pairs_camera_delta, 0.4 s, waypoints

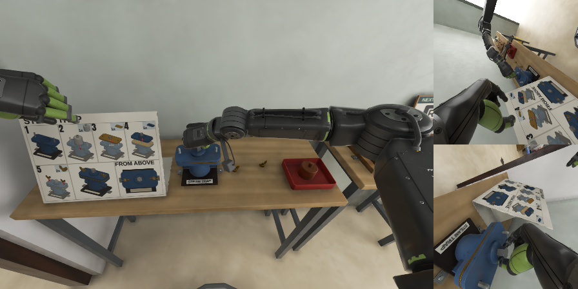R -68 7 596, -4 20 98, -100 5 -5, 11, tips 15 29 124, 15 64 125, 7 45 62, -10 43 56, -22 42 51. L -337 -53 368, -3 19 98, -100 3 -4, 20, tips 15 -22 125, 15 -71 125, 7 -44 74, -10 -40 66, -22 -39 59. Base. Head -2 43. Camera 559, 0 -73 -68

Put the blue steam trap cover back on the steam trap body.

R: position x=+0 y=+2 z=+2 rotation rx=-0.1 ry=+0.1 rz=-0.2 grip=+12 thumb thumb_x=+0 thumb_y=-8 thumb_z=+0 index index_x=+0 index_y=+8 index_z=+0 middle middle_x=+0 middle_y=-2 middle_z=+7 ring ring_x=+0 ring_y=-1 ring_z=+4 little little_x=+0 little_y=-2 little_z=+3 | L: position x=+0 y=-1 z=+1 rotation rx=-0.1 ry=+0.0 rz=+0.0 grip=-1 index index_x=+0 index_y=+0 index_z=+0 middle middle_x=+0 middle_y=+0 middle_z=+0 ring ring_x=+0 ring_y=+0 ring_z=+0 little little_x=+0 little_y=+0 little_z=+0 | base forward=+0 left=+0 turn_left=+0.0 | head pan=+0.0 tilt=-0.1
